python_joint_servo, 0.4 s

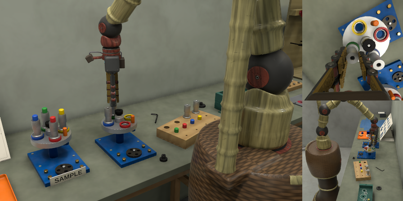R joints -17 15 33 90 0 42 133, 569 164 179, 0 0 -100, -90 43 0, 26. Torso joints 268. Base. Camera -416 675 618, 76 -53 -37, -57 -82 1
arm.servo_j([-0.296, 0.255, 0.574, 1.571, -0.003, 0.740, 2.314])
arm.gripper.move(0.026)
torso.move(0.268)
base.move(0.000, 0.000, 0.000)

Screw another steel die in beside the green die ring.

arm.servo_j([-0.297, 0.251, 0.576, 1.574, -0.002, 0.733, 2.981])
arm.gripper.move(0.000)
